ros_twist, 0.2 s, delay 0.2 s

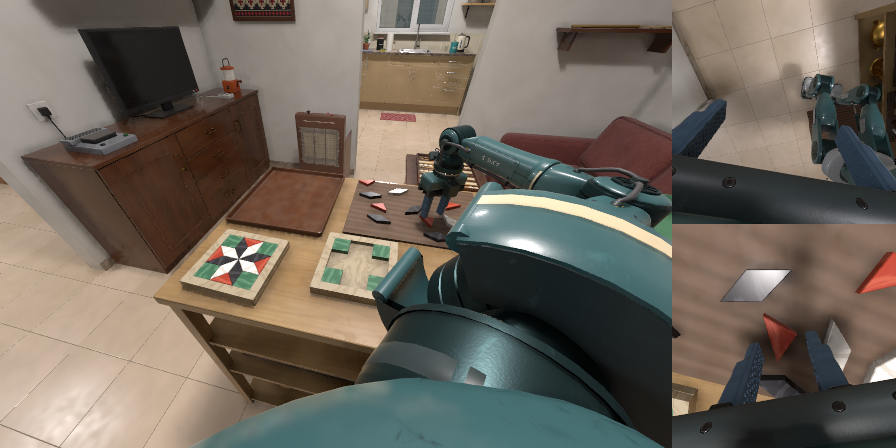R 227 -669 47, 1 1 -100, -52 -85 -1, 44. L 262 402 379, 0 0 -100, 0 -100 0, 110. Base. Head -50 40. Camera 84 -65 468, 49 -59 -64, -77 -64 0

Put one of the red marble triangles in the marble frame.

right_twist: {linear: {x: 0.002, y: -0.001, z: -0.030}, angular: {x: 0.00, y: 0.00, z: 0.04}}
right_gripper: {position: 0.044}
left_twist: {linear: {x: 0.000, y: 0.000, z: 0.000}, angular: {x: 0.00, y: 0.00, z: 0.00}}
left_gripper: {position: 0.110}
cmd_vel: {linear: {x: 0.000, y: 0.000}, angular: {z: 0.00}}
head: {pan: 0.00, tilt: 0.00}
